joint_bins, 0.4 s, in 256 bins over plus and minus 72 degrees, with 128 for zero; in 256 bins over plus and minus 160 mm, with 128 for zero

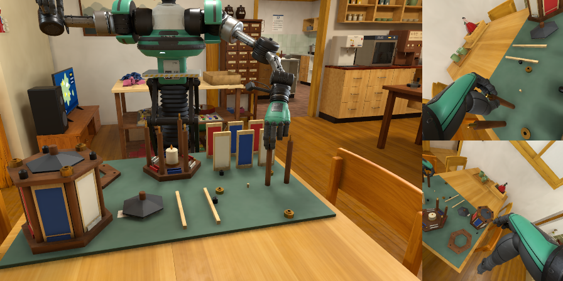R joints 79 72 -40 109 89 -90 14, 443 -303 558, 0 1 -100, 94 35 1, 96, tips 15 -12 123, 21 106 124, 4 106 125, -13 107 122, -28 104 102. L joints 51 49 -58 60 79 -42 -18, 604 368 156, 0 0 -100, -95 31 0, 8, tips 17 -38 125, 22 -62 124, 4 -61 123, -10 -40 66, -21 -39 60. Torso joints 371. Base. Camera 1429 158 468, -94 2 -34, 3 100 0

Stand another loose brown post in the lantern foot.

128 128 128 128 128 128 128 255 128 128 128 128 128 128 128 128 128 128 128 128 128 128 128 132 135 130 140 125 120 136 0 128 128 128 128 128 128 128 128 128 128 128 128 128 128 128 128 128 128 128
